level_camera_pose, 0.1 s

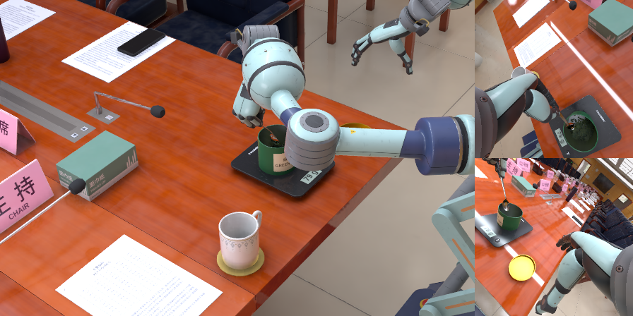R 309 1076 1662, 1 100 0, -92 1 40, 96, tips 15 -21 117, 21 115 119, 4 116 120, -13 115 117. L -5 1081 1465, 27 90 35, 55 -45 71, 0, tips 16 -41 123, 17 -53 125, 7 -45 63, -10 -44 56. Camera 2041, -3 63 78, 100 5 0
R577769665501600500408501540096t500500500i500500500m500500500r500500500 L499770616527590535555455571000t500500500i500500500m500500500r500500500

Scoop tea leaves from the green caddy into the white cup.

Rt500499500r500499501 L501778618523592532557461572000t502483493i502518492
